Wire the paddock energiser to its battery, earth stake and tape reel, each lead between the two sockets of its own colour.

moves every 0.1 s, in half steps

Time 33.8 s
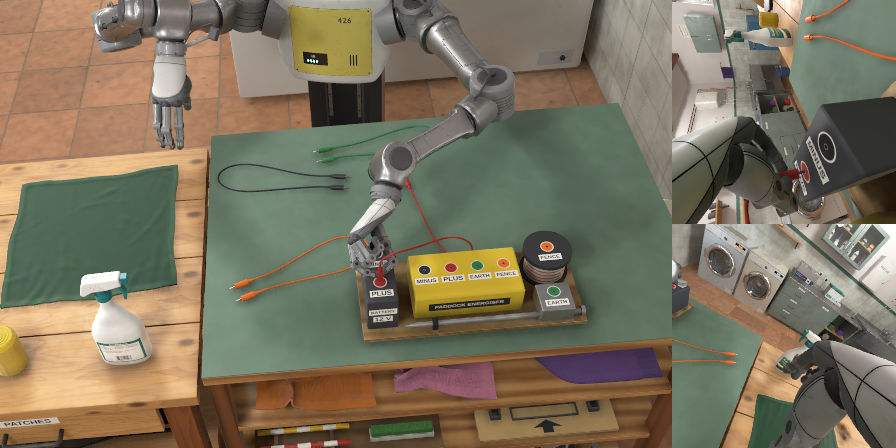C548 R405791585500600500486500401104t509490633i525612635m507613635r489613631e357783665 L508830510533558426591500541000t518458622i519436623m507451568r489454560e575805620

L501508502t504467480i507530479
L501512502t504466479i507531478
L501516502t504466479r500500499
L500518500t504466479i507531479m500500499
L500516500t504466479
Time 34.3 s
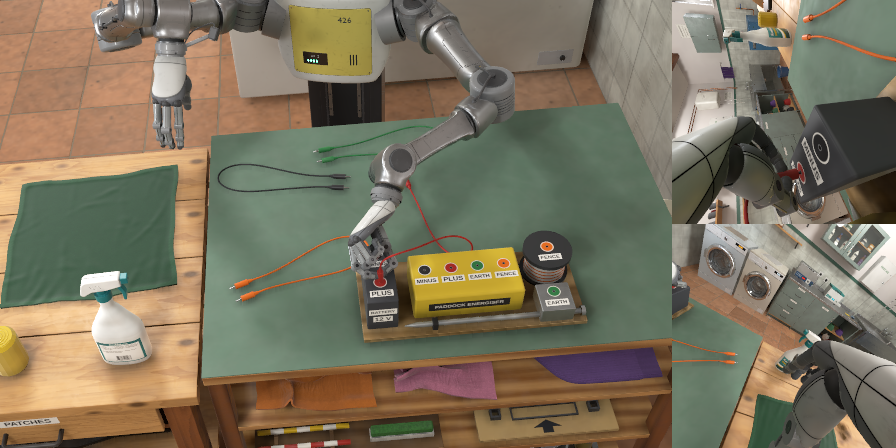C548 R405791585500600500486500401104t509490633i525612635m507613635r489613631e357783665 L508832510533558426591500541000t518458622i519437623m507451568r489454560e576806620

L500520500t504466479
L500524500t504466479
L500524500t504466479
Lt504466480i507531477
Lt504466480
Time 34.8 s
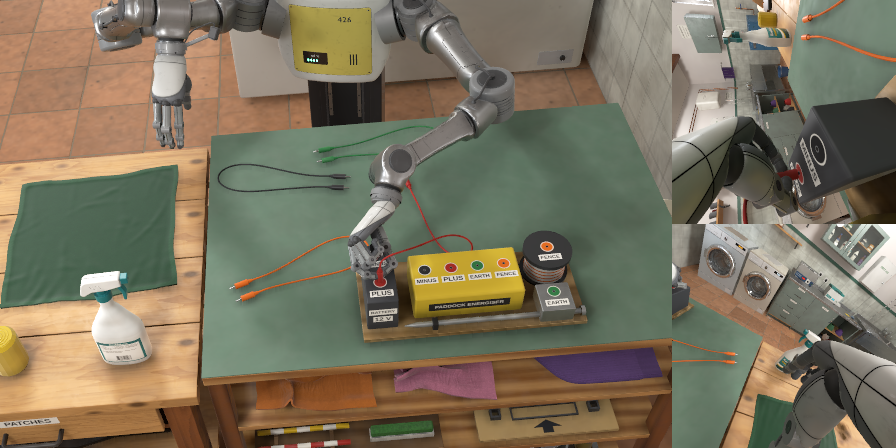C548 R405790585500600500486500401104t509490633i525612635m507613635r489613631e357783665 L508832511533557425591500541000t518458622i519437623m507451567r489454560e575807620

Lt504466480
L502522499t504466480
Lt504466480i507531478
Lt504466480
L500510500t504466480
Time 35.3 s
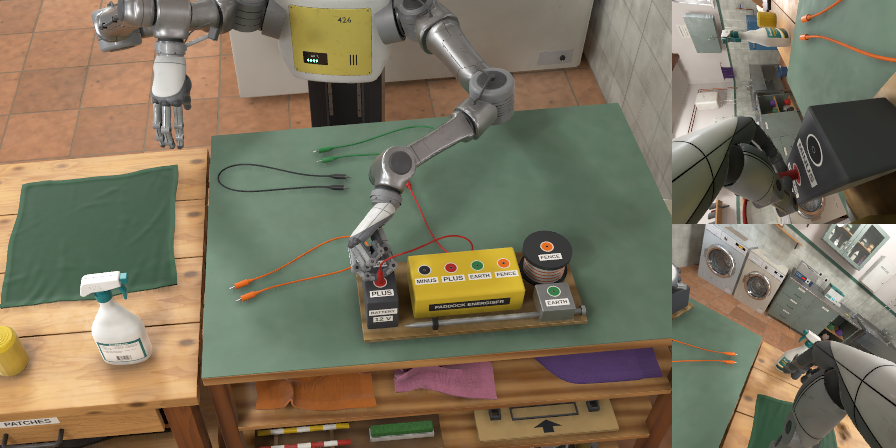C548 R405791585500600500486500401104t509490633i525612635m507613635r489613631e357783665 L508833510533558426591500541000t518458622i519437622m507451567r489454560e575807620

L500500500t504466480
L501494502t504466480
Lt504466480
L501496502t504466480
Lt504469483i506529481
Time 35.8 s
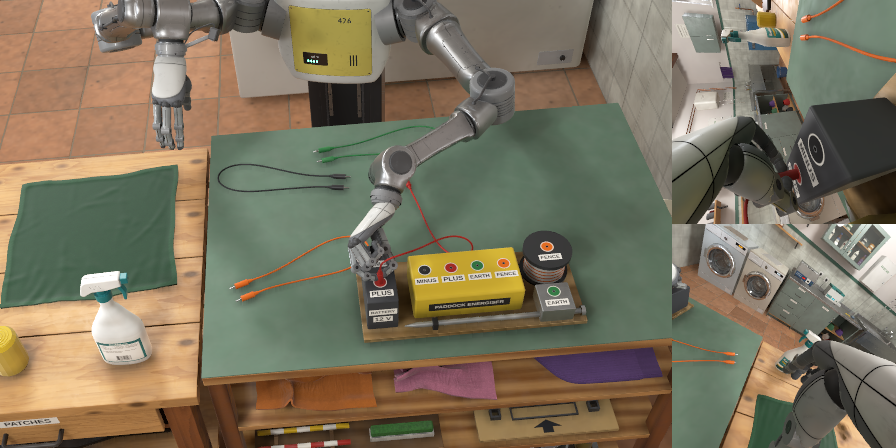C548 R405791585500600500486500401104t509490633i525612635m507613635r489613631e357783665 L508833510533558426591500541000t518458622i519437623m507451567r489454560e576807620

Lt503472485i505526484
Lt501485494i502514493
Lt500499500i500501500
Lt500501500i500499500
hold
Lt500500499i500500499
Lt500500499i500499499
Lt499504500i499495500m500500501r500500501
Lt499508500i499493500m500501506r500502505
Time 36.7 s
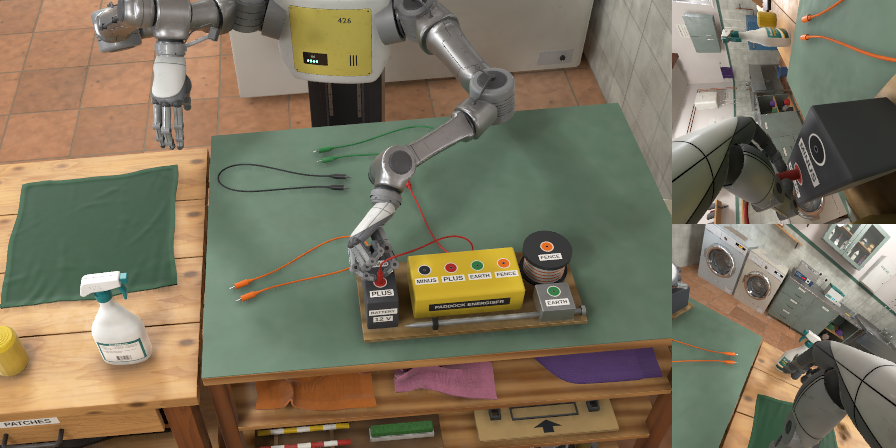C548 R405791585500600500486500401104t509490633i525612635m507613635r489613631e357783665 L508833510533558426591500541003t518462622i518433623m507451568r489454560e576807620

Lt498509500m500502508r500503507
Lt499505500i500499500m500502508r500503507
Lt500501500i500502501m500500506r500501506
Lm500499504r500500504
Lm500500502
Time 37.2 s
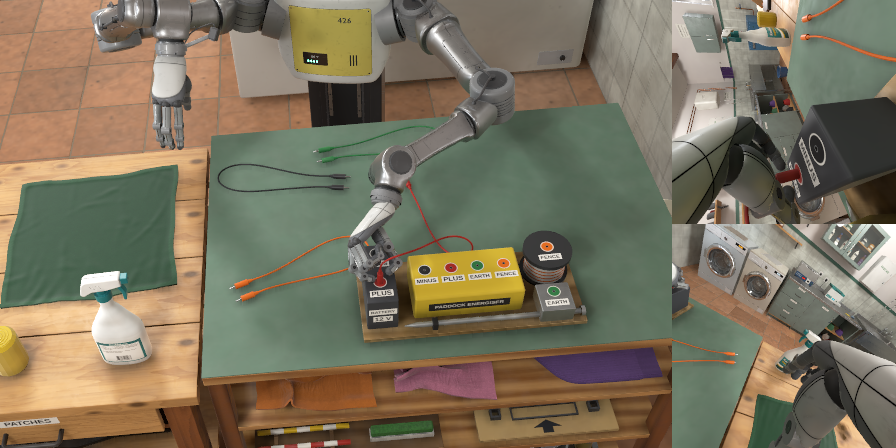C548 R405791585500600500486500401104t509490633i525612635m507613635r489613631e357783665 L508833510533558426591500541011t517469622i518430624m507453578r489457570e576807620

Lm500500502r500500501
Lr500500501
L496490517
L488478541
L489466566505500502500
L498458580515500505500
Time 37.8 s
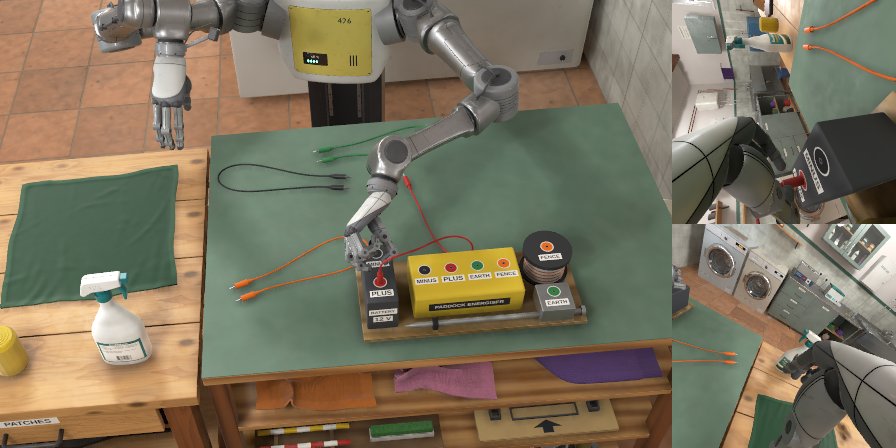C548 R405791585500600500486500401104t509490633i525612635m507613635r489613631e357783665 L506829517533559426591500541010t517469622i518430624m507453580r489457571e579805622

L509458580527502509500
L518464575535502513500e531442525
L524474568537502514500
L527480565539502513500t500494499i501507498m500500499r500500499
L525484561539504513500t500499501i500502500m500500501r501500500
